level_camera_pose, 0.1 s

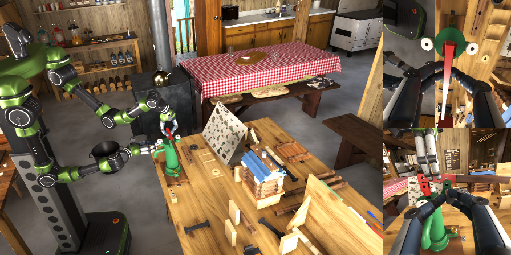R -269 883 1231, 95 0 32, 32 0 -95, 4, tips 0 -11 145, 12 9 146, -12 12 146. L -187 851 1296, -3 100 -5, 95 5 31, 6, tips 0 12 144, 12 -11 146, -12 -11 146. Base. Camera 1190, -4 54 84, 100 7 0
R433721558595500532532500405004t500500500i500500500m500500500 L453713574497600495595505531006t500500500i500500500m500500500 B500500500

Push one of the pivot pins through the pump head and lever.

R433721558595500532532500405000t500508497i500496498m500491496 L454712574497600495595505531000t500477489i500522489m500523486
